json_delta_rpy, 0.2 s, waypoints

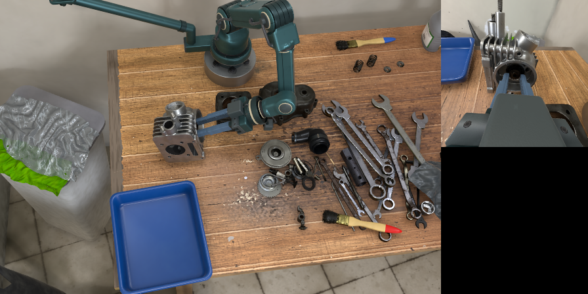R 243 -113 77, -12 -85 -51, -99 14 0, 24. Camera 916 -188 1165, -49 9 -87, 13 99 3

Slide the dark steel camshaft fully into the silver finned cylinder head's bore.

{"arm": {"position": {"x": 0.1, "y": 0.3, "z": 0.0}, "rotation": {"roll": -1.0, "pitch": 0.4, "yaw": 0.5}, "grip": 0.19}}
